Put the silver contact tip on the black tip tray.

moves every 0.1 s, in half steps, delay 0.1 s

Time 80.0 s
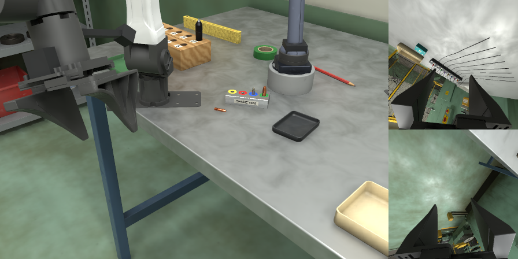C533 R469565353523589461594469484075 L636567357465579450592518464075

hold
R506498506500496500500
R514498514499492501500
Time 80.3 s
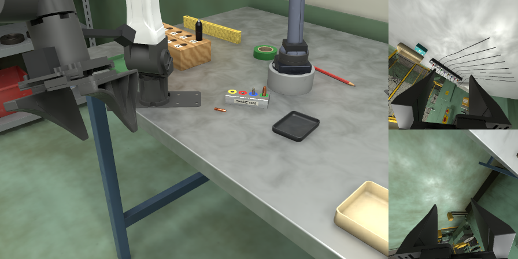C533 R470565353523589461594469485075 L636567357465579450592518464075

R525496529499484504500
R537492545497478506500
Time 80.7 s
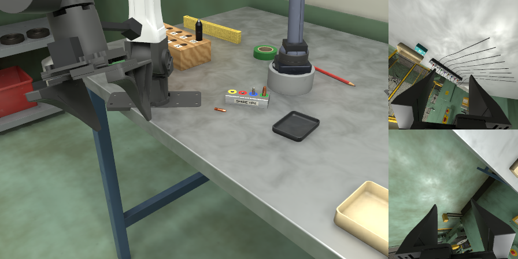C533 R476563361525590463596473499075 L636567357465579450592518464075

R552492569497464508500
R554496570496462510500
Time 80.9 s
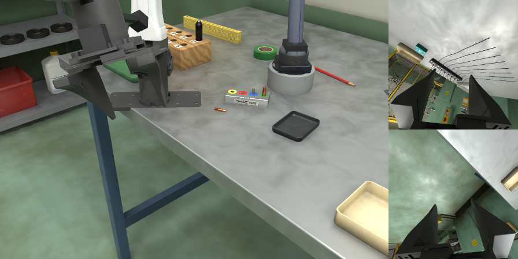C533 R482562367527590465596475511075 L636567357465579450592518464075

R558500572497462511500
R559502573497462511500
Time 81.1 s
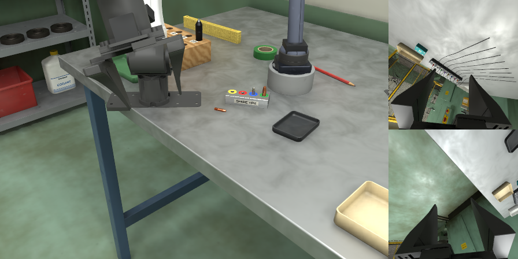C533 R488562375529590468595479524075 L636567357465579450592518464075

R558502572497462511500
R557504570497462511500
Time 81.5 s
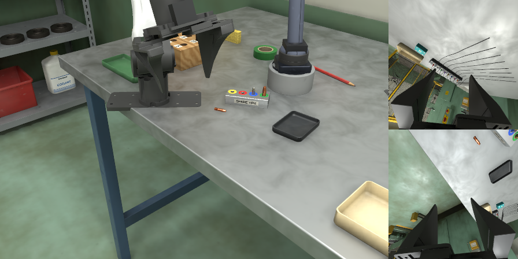C533 R500562388530592473587486548075 L636567357465579450592518464075

R555510572497462508500
R554508570497462511491
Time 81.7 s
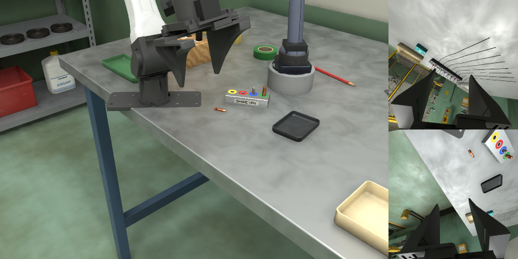C533 R506563395531592476580489559066 L636567357465579450592518464075

R554510573497460511500
R549512572497460511490
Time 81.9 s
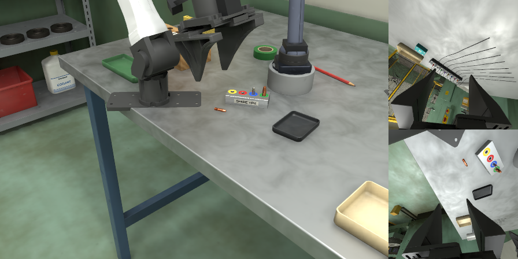C533 R512564402531593478572492569057 L636567357465579450592518464075

R548518570497462511500
R550526569497462511491
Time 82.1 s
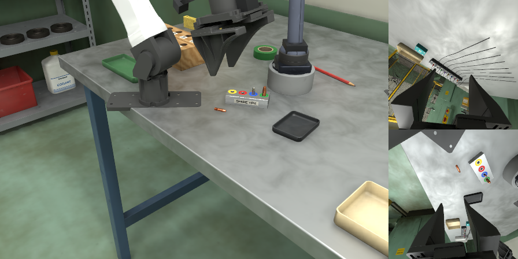C533 R518565409531593482562495578047 L636567357465579450592518464075

R545532562497464511500
R537534550497470508491
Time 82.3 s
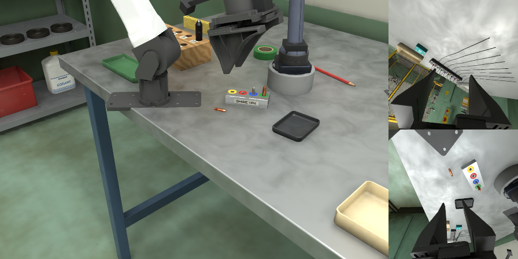C533 R523568415530594484552498585038 L636567357465579450592518464075

R528534537497478506500
R515534524499490504491
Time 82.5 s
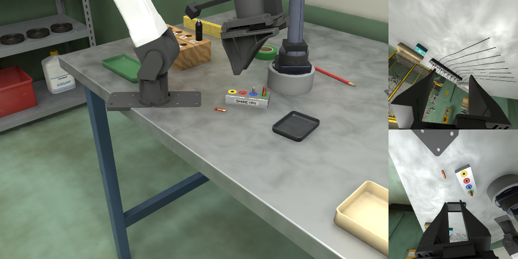C533 R526571419529595486545499589029 L636567357465579450592518464075

R507528513
R503520506
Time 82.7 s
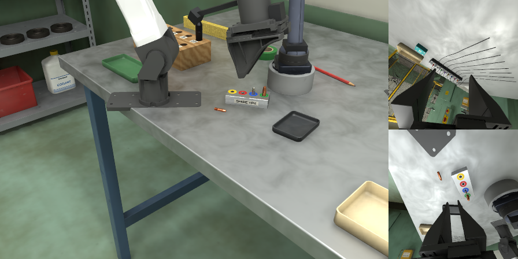C533 R527574421528595486544500590020 L636567357465579450592518464075

R501512501
R500508500
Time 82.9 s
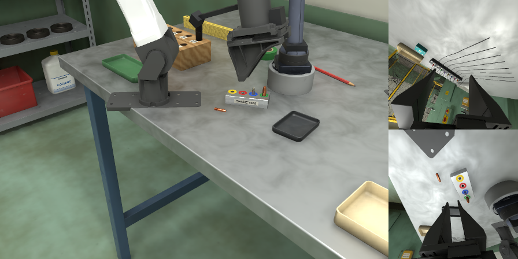C533 R527575421528595486544500590020 L636567357465579450592518464075

hold
R500504500
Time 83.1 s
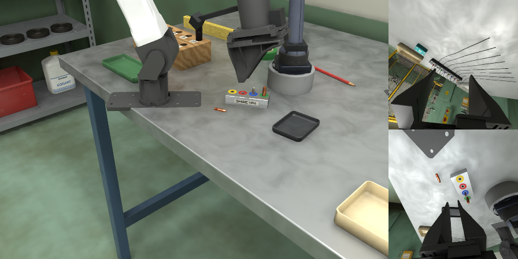C533 R527575421528595486544500590020 L636567357465579450592518464075

R500504500
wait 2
R508504509500498497504
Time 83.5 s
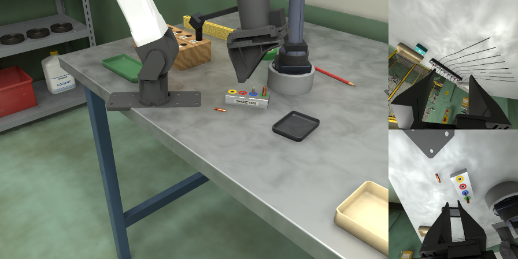C533 R527575421528595486544500590020 L636567357465579450592518464075

R518506516502498493500
R524510522503498489500
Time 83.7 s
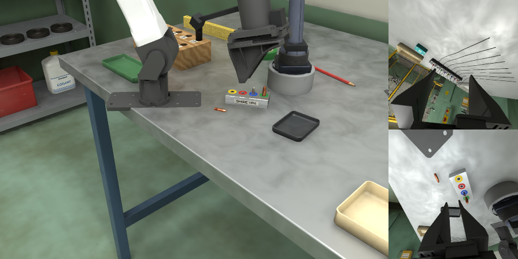C533 R529576423531594487543498590024 L636567357465579450592518464075

R524518522504498487500
R519530520
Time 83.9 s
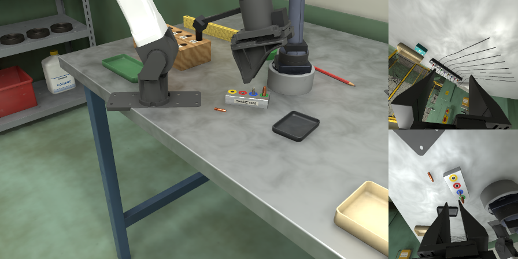C533 R531577425535593488543495590024 L636567357465579450592518464075

R511536514503500494500
R505534509
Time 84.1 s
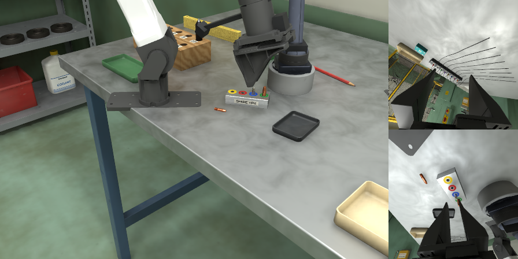C533 R532581426537592489542494590024 L636567357465579450592518464075

R500528503
R501520501
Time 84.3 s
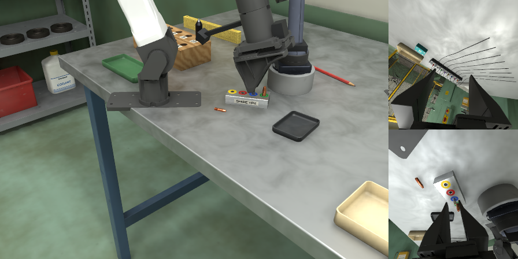C533 R532583426537592489543493590024 L636567357465579450592518464075

R500514503500498500500
hold
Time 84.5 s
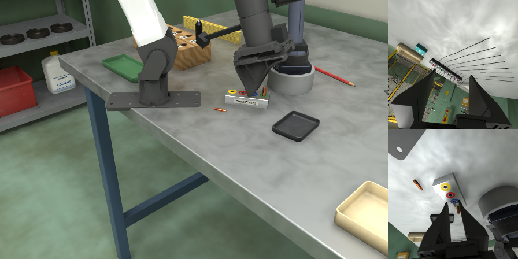C533 R533584426538592489542493590024 L636567357465579450592518464075

R499508501
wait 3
R500508506500500500491
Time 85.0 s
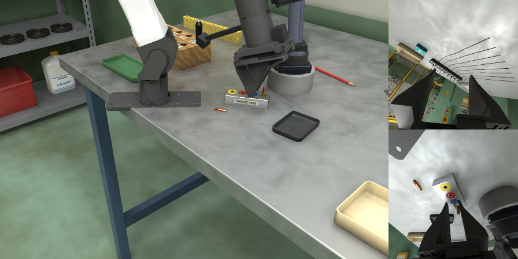C533 R533584426538592489542493590024 L636567357465579450592518464075

R501508507500500500476
hold
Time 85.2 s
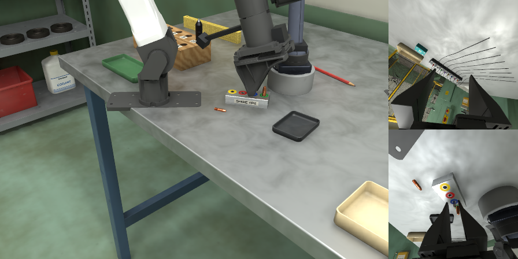C533 R533584427538592489542493591005 L636567357465579450592518464075

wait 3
R496500501
R496490501
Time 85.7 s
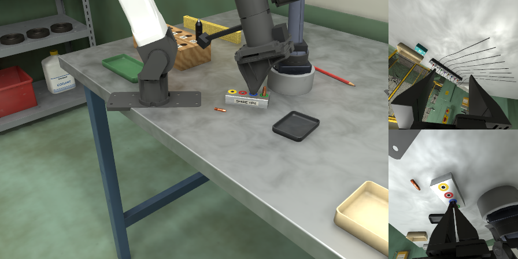C533 R533584427538592489542493590005 L636567357465579450592518464075

R497472503
R499456499501500501500
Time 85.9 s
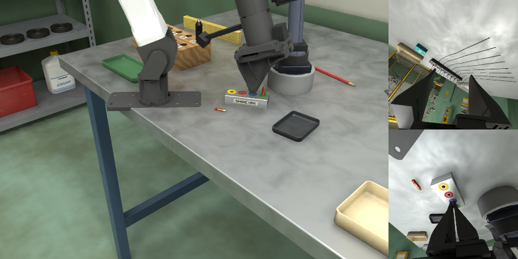C533 R533582427538592489542494591005 L636567357465579450592518464075

R498444483
R499442465500498500500
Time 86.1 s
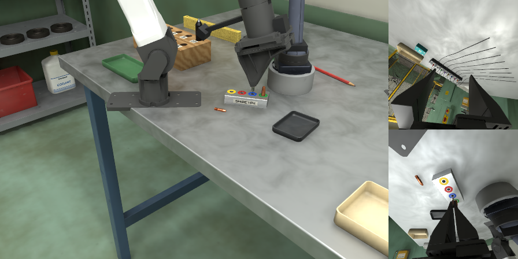C533 R533577426537592489542494590005 L636567357465579450592518464075

R520458442501498499500
R544478430
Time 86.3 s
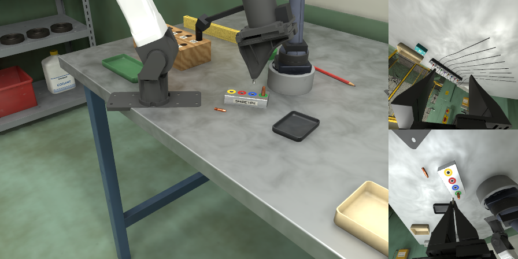C533 R534572420538592490541493591005 L636567357465579450592518464075

R561498425501498501500
R567510428500498500500
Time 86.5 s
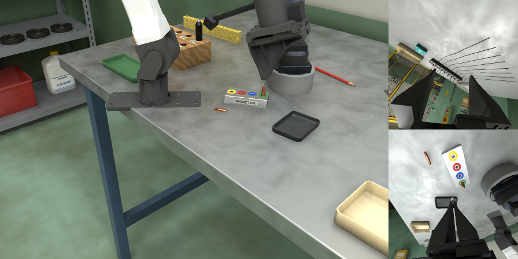C533 R540572413538592491541493591005 L636567357465579450592518464075

R558522436
R543526450501500499500
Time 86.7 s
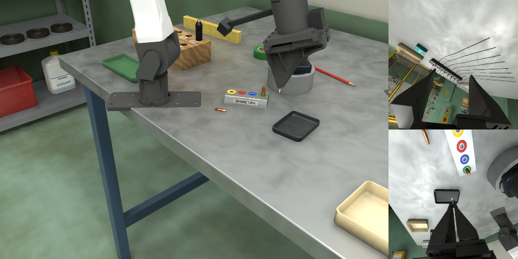C533 R546574406538592490540493591005 L636567357465579450592518464075

R528528468
R517526481
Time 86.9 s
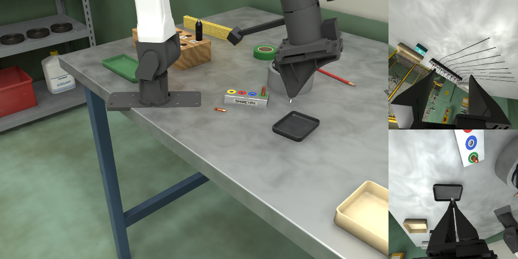C533 R548577403538592491540492591005 L636567357465579450592518464075

R509518489500500500500
R504514493
